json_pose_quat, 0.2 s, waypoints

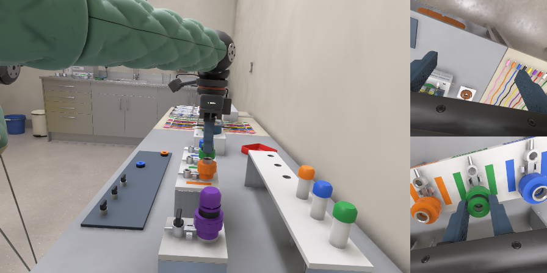R 793 -230 163, 0 0 -100, 13 99 0, 29. L 556 416 368, 0 0 -100, 0 100 0, 110. Base. Camera 701 -782 335, 15 95 -26, 99 -13 7
{"right": {"position": [0.793, -0.230, 0.163], "rotation": [0.001, 0.065, 0.998, 0.000], "gripper": 0.029}, "left": {"position": [0.556, 0.416, 0.368], "rotation": [0.000, 0.000, -1.000, 0.000], "gripper": 0.110}, "base": [0.000, 0.000, 0.000]}

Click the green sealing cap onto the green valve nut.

{"right": {"position": [0.795, -0.230, 0.161], "gripper": 0.001}, "left": {"position": [0.558, 0.416, 0.367], "rotation": [0.001, 0.000, -1.000, 0.000]}}
